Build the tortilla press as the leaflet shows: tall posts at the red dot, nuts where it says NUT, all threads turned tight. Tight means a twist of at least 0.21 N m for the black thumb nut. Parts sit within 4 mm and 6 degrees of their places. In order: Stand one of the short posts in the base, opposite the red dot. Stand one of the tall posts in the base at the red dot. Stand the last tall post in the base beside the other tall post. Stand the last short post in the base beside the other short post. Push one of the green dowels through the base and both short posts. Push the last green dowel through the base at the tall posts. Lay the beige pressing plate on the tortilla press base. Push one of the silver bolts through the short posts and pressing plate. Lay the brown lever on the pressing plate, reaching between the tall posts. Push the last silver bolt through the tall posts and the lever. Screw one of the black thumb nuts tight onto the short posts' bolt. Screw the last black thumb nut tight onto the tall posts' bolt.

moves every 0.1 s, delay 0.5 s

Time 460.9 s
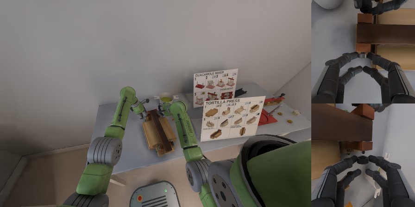C547 R511661380469576557472436571022t519481647i518519647m482513646r482488646e541621268 L476662369529595511533501406019t518516647i518482646m482493643r482507643e451605285

R500500498t499502499m500502500r500498500 Lt500496499m500494502r500506502
Ri500496499 L500499499i500506498
Rt500504499i500495499m500499500r500501500 Lt500494498i500509497m500501499r500499499
R499499499t500505498i500494498m500497499r500503499 Lt500492497i500511496m500504498r500496498
R498499499t500506498i500493498 Lt500491497i500512496m500505498r500495498
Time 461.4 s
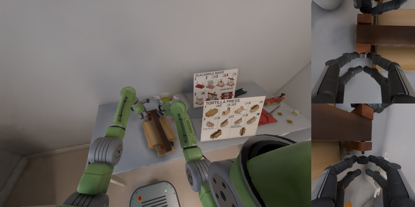C547 R511660380469576557472436571023t519481647i518519647m482513645r482487645e541622268 L477662369529595511533500406019t519517647i518482647m482491644r482508643e452606285

R496499498 Lt500490496i500514495m500506498r500494498
R496500498t500504499m500499500r500501500 Lt500489496i500515495m500505498r500495498
R497500498 Lt500490496i500514495m500503499r500497499
R497499498 Lt500491497i500513496m500500501r500500501
Ri500494498 Lt500492497i500511496m500498501r500502501
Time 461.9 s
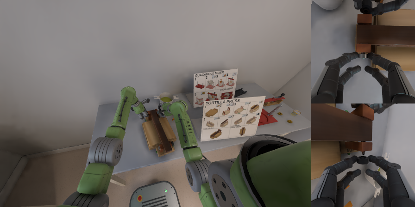C547 R511660380469576557472436571022t518481647i518519647m482513645r482488645e541622268 L477662369529595511533501406019t518517647i518482647m482488644r482511644e452607285

Lt500493498i500510497m500498501r500502501
Lt500494498i500509497m500496501r500504501
Lt500495498i500507498m500496501r500504501
Lm500496501r500504501
Rt500503499i500495498m500501500r500499500 Li500508498m500499501r500501501
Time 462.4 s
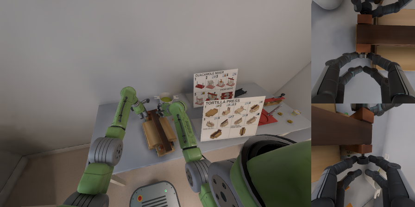C547 R510660379469576557472436571022t518481647i518519647m482511645r482489645e541622268 L477662369529595511533501406019t518516647i518482647m482492643r482507643e452607285

R500500499m500502501r500498501 Lt500491497i500512496m500503499r500496499
R500500500 Lt501488496i500517494m500509497r500491497
Rt500505498i500493498m500499500r500501500
R499499499t500506498 Lt500490497i500515495m500504499r500497499
R498500498i500494498 Lt500492497i500512496m500498500r500502500
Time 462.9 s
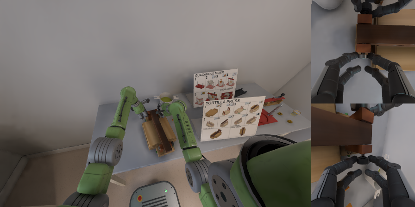C547 R509660379469576557472436571022t518481647i518519647m482511645r482489645e541622268 L477662369529595511533501406020t518517647i518481647m482488645r482512645e452607285

R497500498i500493498 Lt500494498i500509497m500496501r500504501
R497499498m500498499r500501499 Lt500495498i500508498m500495502r500505502
R497499498 Li500506498m500495502r500505502
Rt501505499m500499500 Lt500496499m500496502r500504502
Lt501495498
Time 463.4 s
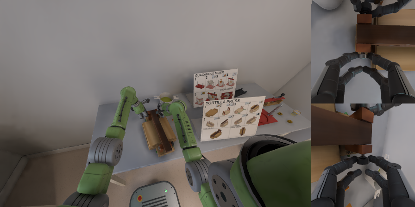C547 R510660380469576557472436571022t518481646i518519647m482512645r482489645e541622268 L477662369529595511533501406019t518516647i518482647m482493643r482507643e452607285

Lt501494498i500509497m500501499r500499499
hold
R500500499t500503499i499495499m500502500r500498501 Lt500497499i500504499m500501500r500499500
R502500500i499496499m500503501r500497502 Lt499500500i500500501m500499501r500501501
R504499500i499496499 Lt500501500i500499500m500497501r500503501
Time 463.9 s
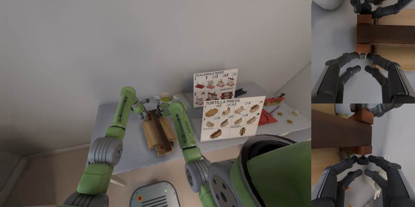C547 R509661379469576557472436571022t518481647i518519647m482510645r482490644e541622268 L477662369529595511533501406020t518517647i518481647m482487645r482513645e452607285

R505499501t500502499i499496499m500503501r500497501 Lt500502500i500498500
R505499501i499496499 L498500499500501500500t500503500i500498499m500496500r500504500
Ri499497499 L496499499499502500500t500503500i500497500m500496500r500504500
Rt500504499i499495499m500499500r500501500 L496498499499502500500t500504500i500496500m500494501r500507501
Rt500505498i499494498m500498499r500503499 Li500499500m500494501r500506501
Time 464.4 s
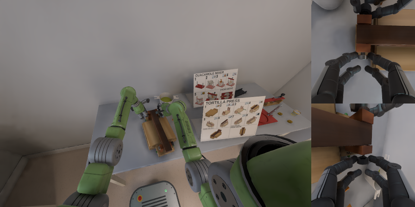C547 R509661380469576557472436571022t519481647i518519647m482512645r482488645e541622268 L477662369529595511533501406021t518518647i518480647m482487645r482512645e452607285

Ri499494498 Lr500505501
Rt500505499i499494498 Lt500500499
Ri499494498
Lt500493499i500506499m500504500r500495500
L499500499t500495500i500506500r500495500
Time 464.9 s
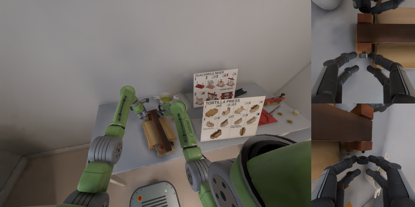C547 R511661380469576557472436571023t518481647i518519647m482514646r482486646e541622268 L476661369529595509531500405029t518522647i518477647m482481646r482518646e451606286

Lt500495500m500505500r500495500
Lt500501500i500505500m500505500r500495500
Rt500503498r500499500 Lt500493498i500510497m500509497r500491497
Rt500503499i499495499m500501501 Lt500478490i500530485m500528486r500472486
Ri499496499r500498501 Lt500465480i500543470m500541471r500459471
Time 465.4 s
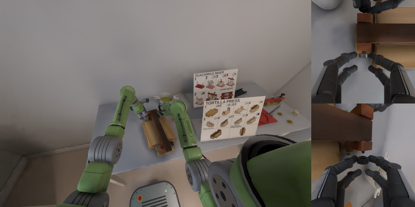C547 R511661380469576557472436571022t518481647i518519647m482512645r482489645e541622268 L476661369529595509531500405025t518520646i518479647m482480646r482520647e451606286

Rt500505499i499494499m500499500r500501500 Lt501465478i500546467m500536473r500464472
Ri499494498 Lt501467481i500544470m500531478r500468477
Ri499493498 Lt500468482i500543471m500529480r500470479
Rt500504499i499494498r500500499 Lt500469483r500470480
Rt500503499i499495499m500501500r500499500 Li500543472
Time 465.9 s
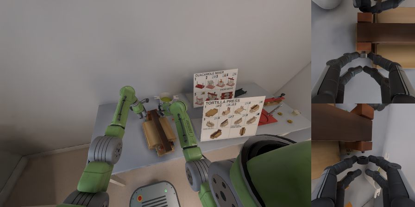C547 R511661380469576557472436571022t518481647i518519647m482513645r482488645e541622268 L476662369529595509531500405018t518517646i518484646m482494642r482505642e451606286

Ri499496499r500498501 L501499499m500529481
Rt500502499i499496499m500502501r500498501 L502499499
Ri499496499m500502501r500498501 L502499500
Ri499496499 L503499500t500470484i500542473m500529481r500472480
Ri499497499m500502500r500498500
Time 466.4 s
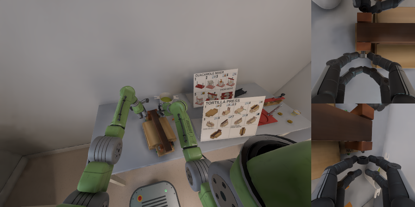C547 R511661380469576557472436571022t519481647i518519647m482512645r482489645e541622268 L476662369529595509531500405017t518516645i518484646m482495641r482504642e451606286

Ri499497499 Lt500472486i500540476m500527483r500474483
Ri499496499m500501500
Rt500505499i499493498m500497499r500503499
Ri499493498 L500499499m500526483
R499499499i499493498 Li501539477m500526484r500475484
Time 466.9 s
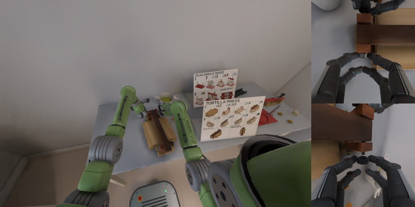C547 R511661380469576557472436571023t519480647i518519647m482514646r482487646e541622268 L477662369529595509531500405017t519516646i518484646m482495642r482504642e452606286

R498499499i499493498
R497498499
Lt500473486i501538477m500525484
Rt500503498i499494498r500499500
Rt500503499i499495499m500501501r500499501 Lt500473487i501538478m500524485r500476485
Ri499496499m500502501r500498501
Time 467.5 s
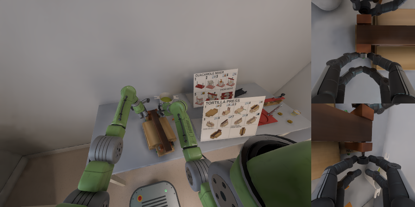C547 R511661380469576557472436571022t519481647i518519647m482512645r482488645e541622268 L477662369529595509531500405017t519517646i518484646m482495642r482504642e452606286

R500500498t500504499i499495498m500501500r500499500
hold
Rt500503499i499496499 Li501537478
R498499498i499496499m500501500 Lt500474487i501537479m500523486r500477485
Rt500505499i499494499m500499500r500502500 Li501536479r500477486
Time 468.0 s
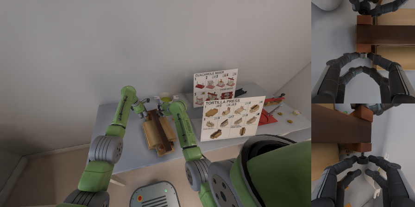C547 R510660380469576557472436571022t518480647i518519647m482512645r482488645e541622269 L477662369529595509531500405017t519517646i518484646m482495642r482504642e452606286

Li501536479
Li501536479
R498500499i499493498 Lt500474488i501536480
Rt500503498i499494498r500499500 Li501536480
R498499498i499495498m500501500r500498500 Li501536480m500522487r500478486
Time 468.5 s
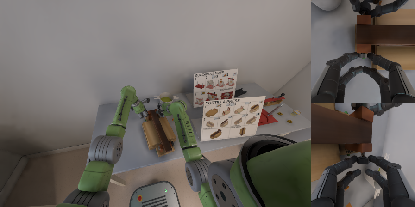C547 R510660380469576557472436571023t518481647i518519647m482513645r482487645e541622268 L477662369529595509531500405017t519517646i518484646m482495642r482504642e452606286

R498499498t500502499i499496499m500502501 Lt500475488i502535480
Ri499496499r500498501 Li502535481r500479487
Rt500506498i499492497m500497499r500503499 Lt500476488i502534481m500521488
Rt500509497i499489496m500493497r500506498 Lt500476489i502533482r500480488
Rt500506499i499492498m500497499r500503499 Li502533482m500520489
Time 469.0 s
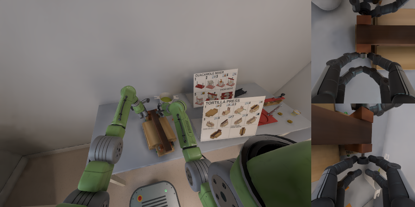C547 R510660380469576557472436571022t518481646i518519647m482512645r482488645e541622268 L477662369529595509531500405017t518517646i518484646m482495642r482504642e452606286

Rt500504499i499494498m500501500r500499500 Li502533482
R500500499500499502500i499494498 Li502533482
R500501500498496506500i499494498r500498501 Li502533483
R500501500497494509500i499495499m500502501r500498501 Lt500477489i502533483
R501501501497493509500t500503499i499496499 Li502533483r500481489
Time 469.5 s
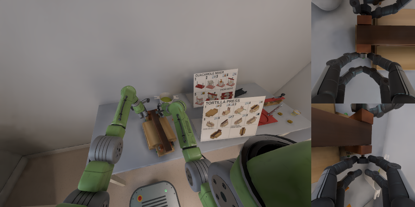C547 R509661380469576557472436571021t518481646i518519647m482509644r482490644e541622268 L477662369529595509531500405017t518517646i518484646m482495642r482505642e452606286

R501502501497493510500i499496499m500502501 Li502532483m500519489
R500501501497492510500i499496499r500498501 Li502532483
R499500500498494508500t500502500i499496499 Li502532483
R499499499i499496499m500502500 Li502533483
R498500498i499497499r500499500 Li502533483
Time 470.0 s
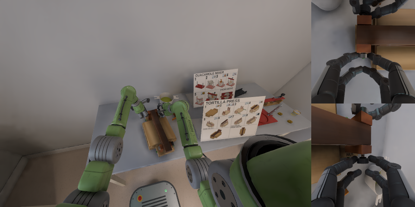C547 R509661380459575552474435572022t518481647i518519647m482512645r482488645e542622270 L477662369529595509531500405017t518517646i518484646m482494642r482504642e452606286

Ri499497499r500499500 Li502533483
Ri499497499 Li502533483
R500499499i499497499 Li502533483
Ri499497499 Li502532483
Ri499497499 Li502532483
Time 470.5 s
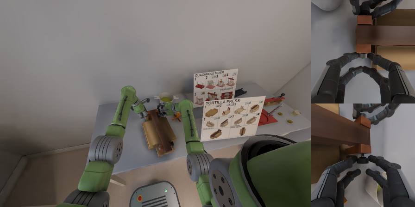C547 R508662380445571545475435572023t518480647i518519647m482514646r482486646e543622274 L477662369529595509531500405017t518517646i518484646m482494642r482505642e452606286

Ri499497499 Li502532483
Ri499497499 Li502533483
R500499499500501499500 Li502533483
R500499498 Li502533483
R498499498500501499500 Li502532483
R497499498 Li502532483
R496499498 Li502532483
R497499498 Li502533483
R498499498 Li502533483
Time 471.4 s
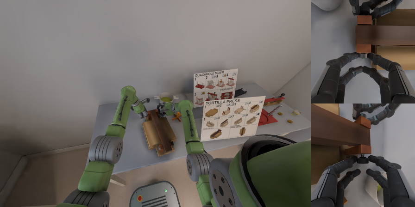C547 R508662380446571546475435572023t518480647i518519647m482515646r482486646e543622274 L477662369529595509531500405017t518517646i518484646m482494642r482505642e452606286

Li502533483
Li502532483
Li502532483
L500499499502500500500i502532483
R499499499494500498500 L500499498508500502500i502533483
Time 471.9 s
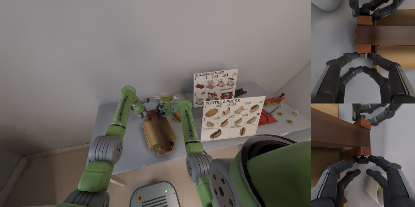C547 R507662380447571546475435572023t518480647i518519647m482515646r482486646e543622274 L477662369529595509531500405017t518517646i518484646m482494642r482505642e452606286

R498499499487500495500 L501500497515499505500i502533483
R498499500478500492500 L501501496526499508500i502533482
R498499500471500490500t501502499 L501501496534500511500i502533482
R497498500468500489500 L501502496538500513500i502533482
R497498501467500489500 L501502497538500513500i502533482m500520488r500480488
R498499501472500490500i499496499 L500503499533500511500t500474488i502535480m500521487r500479487
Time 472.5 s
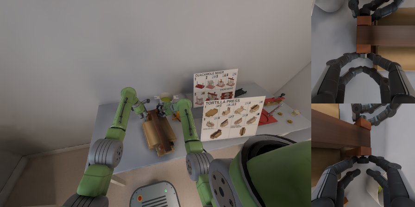C547 R507662380449575542474440575023t518481647i518519647m482515646r482486646e543621275 L477662369527595516531507405017t518517646i518484646m482494642r482505642e452608283

R498499502479500492500t500504498i499493498m500497499r500502499 L500504502526499509500
R499500501487500495500t500506498i499491498m500495499r500504499 L499502503517499506500
Rt500506498i499489497m500494498r500506498
Rt500509497i499487496m500493498r500507497 Lt500479490i500535480m500521488
Rt500507498i499490498m500497499r500504499 Lt500480490i500534481m500520488r500480488
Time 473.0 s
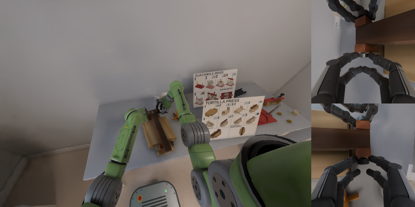C547 R507662380463593498467490594024t518480647i518520647m482515646r482486646e538605303 L477661369511573568524564427020t519517646i518482648m482494642r482505642e452626256

Rt500506498i499491498m500501500r500499500
Rt500504498i499492498m500504501r500497501 Lt500480491i500533482m500519489r500481489
Rt500503499i499493498r500497501 Lt500482492i500530484m500517490r500483490
Rt500501499i500497499m500500501r500500501 L500501500t500492497i500515494m500508496r500492496
R499500498501500500500t500501500i500501500m500498499r500502499 L500501500499500500500t500501500i500500501m500500501r500500501
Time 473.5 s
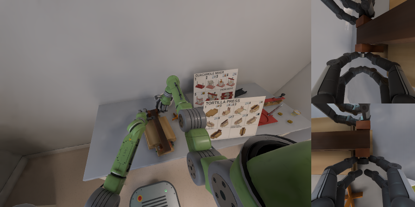C547 R507662379469593483467506594022t518481647i518520647m482508644r482492644e536596313 L477661369506559581520578441015t519513645i518483647m482494642r482505642e451632245

Rt500499500m500498499r500501499 Li500499500m500499500r500501500
R499500498501500501500t500498500i500502500m500500499r500499499 Lt500502500i500499500m500499500r500501500
R500500499504500502500t500497500i500502500m500502500r500497500 L500501500495500498500t500502500i500499499m500498499r500502499
R501500499508500502500t500496500i500503500m500504500r500496500 L499500501490500496500t500504500i500497500m500497500r500503500
R501499498516500504500t500495500i500505500m500512502r500488502 L499499501481499494500t500508501i500495499m500489502r500512502
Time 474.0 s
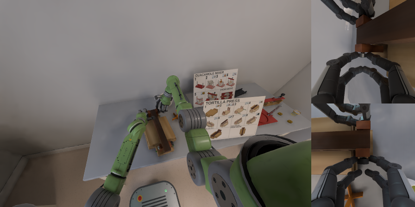C547 R507662379469594483468506594024t518481647i518521647m482511645r482490645e536596313 L477661369506559581520579441016t519514645i518482648m482494642r482505642e451632245

R501499497524500507500t500497500i500502499m500512502r500488502 L499498501472500491500t500509501i500496499m500488503r500513503
R503499496530500509500i500500499m500511502r500489502 L499496501466500488500t500505501i500498499m500489503r500512503
R503499496533501510500 L499497502462500487500i500501499m500493502r500507502
R503500497534501510500i500499500 L499497503462500487500t500499501m500496501r500504501
R502501498532501510500m500502501 L498497503464501488500i500501500
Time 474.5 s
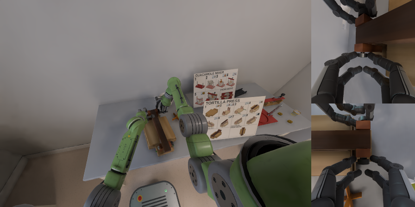C547 R507662379466594492468496595031t518477647i518524647m482512644r482488644e537599309 L477662369508567574523571433024t519518645i518478648m482491643r482509643e451631247

R502501498527501509500 L498498501469501490500
R501501498521501507500 L498498501476500492500r500501500
R501500498515501504500r500499501 L499498500484500494500
R501500498508500502500 L499497499493500497500
L500498498
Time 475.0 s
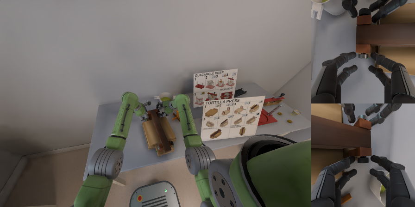C547 R508661380452578541474443577035t518475647i518525646m482524646r482476646e542616280 L477662370526594522532513406032t519524646i518476646m482478646r482522646e452613276

hold
Re500525503 Le500512502
L500499499500500500500
hold
L500499500
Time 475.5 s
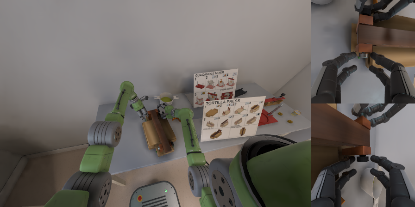C547 R508661379447559561480421558034t518475647i518525647m482525647r482475647e543625264 L477661369536593491531479407031t519524647i518476647m482477646r482523646e450596297

hold
hold
hold
R499499499499500500500t500502500i500499500m500498500r500502500 L499499498501500500500t500498500i500502500m500501500r500499500
R499500500497501500500t500505500i500495500m500495500r500506500 L499500498503501501500t500495500i500505500m500504500r500496500
